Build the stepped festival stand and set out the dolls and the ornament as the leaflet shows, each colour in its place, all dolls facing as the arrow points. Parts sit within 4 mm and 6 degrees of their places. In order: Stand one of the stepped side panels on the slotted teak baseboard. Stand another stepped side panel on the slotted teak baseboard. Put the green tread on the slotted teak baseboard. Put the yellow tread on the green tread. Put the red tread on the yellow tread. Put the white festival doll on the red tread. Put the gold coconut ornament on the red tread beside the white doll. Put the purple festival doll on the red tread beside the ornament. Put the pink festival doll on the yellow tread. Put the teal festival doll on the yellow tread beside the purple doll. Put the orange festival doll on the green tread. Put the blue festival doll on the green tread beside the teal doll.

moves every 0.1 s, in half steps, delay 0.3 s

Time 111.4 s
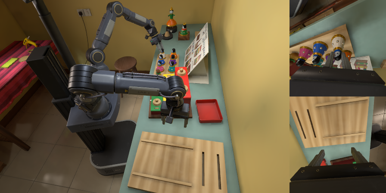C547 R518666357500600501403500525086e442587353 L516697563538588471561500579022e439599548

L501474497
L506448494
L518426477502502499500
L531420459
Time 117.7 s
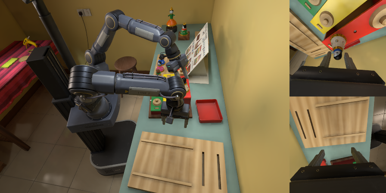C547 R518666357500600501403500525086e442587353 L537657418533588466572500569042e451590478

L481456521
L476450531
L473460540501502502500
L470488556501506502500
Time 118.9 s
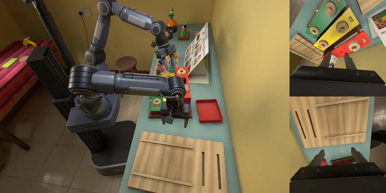C547 R518666357500600501403500525086e442587353 L522658452525590465581500559042e439579503

L462542596505514503500
L463542594505514503500
L461544595505512503500
L460546597505512503500
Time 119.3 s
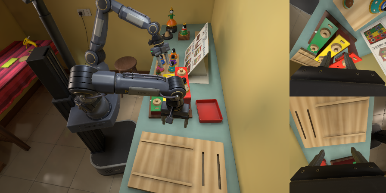C547 R518666357500600501403500525086e442587353 L513668472520592466586500551042e435579514

L463544594505512503500
L469542579505510503500
L474544567505508503500
L483544537503506501500e517510507
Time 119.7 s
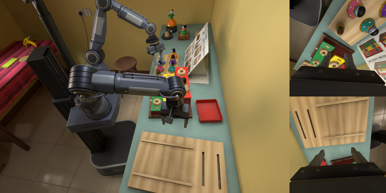C547 R518666357500600501403500525086e442587353 L506677493516593467591500542042e431580523

L494542513
L498526501
hold
L497498499
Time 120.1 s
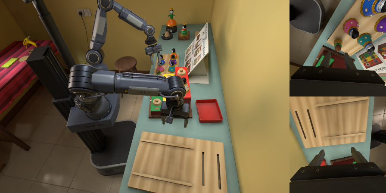C547 R518666357500600501403500525086e442587353 L502687502513594468592500538042e434582526

hold
hold
hold
L500500500
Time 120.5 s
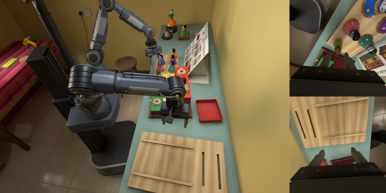C547 R518666357500600501403500525086e442587353 L502688501513594468592500538042e435582526

hold
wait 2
R498498501 L499512492
L503528484500502500494
L506538481
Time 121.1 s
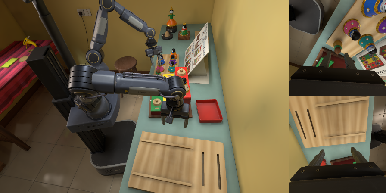C547 R518666357500600501403500525086e442587353 L502689501513594468592500538042e435582526

L505542484
L503536489
L502524493
L501512496
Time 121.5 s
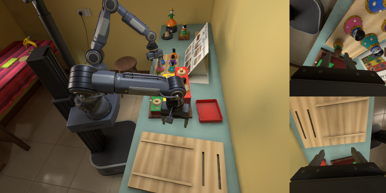C547 R518666357500600501403500525086e442587353 L504696498512594468593501537036e441586525

hold
hold
L496498501500500500482
hold
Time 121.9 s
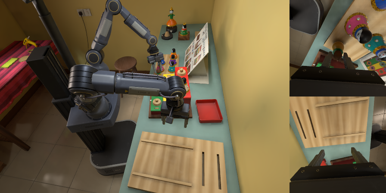C547 R518666357500600501403500525086e442587353 L504700496513594468593500538036e444587525

hold
hold
hold
hold
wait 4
